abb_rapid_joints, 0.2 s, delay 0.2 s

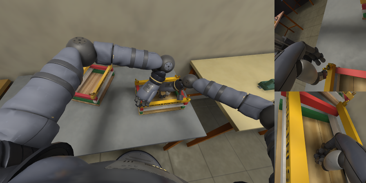R joints 66 37 -90 86 92 -42 -34, 532 -79 28, 1 1 -100, 27 96 1, 0, tips 15 42 124, 23 50 125, 7 49 125, -10 42 56, -22 42 51. L joints 89 9 -103 87 115 -105 -137, 398 38 150, 0 0 -100, 80 -59 -1, 19, tips 15 -29 124, 24 -63 125, 6 -63 125, -10 -40 67, -21 -39 60. Torso joints 740. Base. Camera 117 14 623, 58 11 -81, 18 -98 0
T_ROB_R: MoveAbsJ [65.7,36.9,-89.6,86.1,91.9,-41.5,-34.3], vmax, fine, tool0;
T_ROB_R: g_MoveTo 0.0;
T_ROB_R: Set_thumb [15.1,42.3,123.6];
T_ROB_R: Set_index [23.1,49.6,125.0];
T_ROB_R: Set_middle [6.9,49.0,124.7];
T_ROB_R: Set_ring [-9.9,42.1,56.2];
T_ROB_R: Set_little [-21.9,42.1,50.8];
T_ROB_L: MoveAbsJ [89.1,8.6,-102.7,87.2,115.0,-105.1,-137.2], vmax, fine, tool0;
T_ROB_L: g_MoveTo 19.0;
T_ROB_L: Set_thumb [15.1,-28.7,123.9];
T_ROB_L: Set_index [24.1,-62.7,125.3];
T_ROB_L: Set_middle [6.2,-62.8,125.2];
T_ROB_L: Set_ring [-9.8,-40.2,66.5];
T_ROB_L: Set_little [-21.0,-38.9,59.5];
Set_torso [740.4];
Set_base [0.0,0.0,0.0];

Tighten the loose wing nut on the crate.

T_ROB_R: MoveAbsJ [64.0,36.0,-90.1,83.6,92.2,-40.8,-36.4], vmax, fine, tool0;
T_ROB_R: Set_thumb [16.1,55.0,118.9];
T_ROB_R: Set_index [21.5,43.0,123.1];
T_ROB_R: Set_middle [5.6,44.8,122.0];
T_ROB_R: Set_ring [-10.0,42.0,56.5];
T_ROB_R: Set_little [-21.3,41.2,51.4];
T_ROB_L: MoveAbsJ [87.1,16.3,-100.5,86.2,122.7,-93.1,-113.1], vmax, fine, tool0;
T_ROB_L: g_MoveTo 13.1;
T_ROB_L: Set_thumb [15.1,-31.6,123.9];
T_ROB_L: Set_index [23.6,-60.8,125.3];
T_ROB_L: Set_middle [6.1,-60.3,125.1];
T_ROB_L: Set_ring [-9.8,-40.2,65.5];
T_ROB_L: Set_little [-20.7,-38.9,59.5];
Set_torso [742.7];
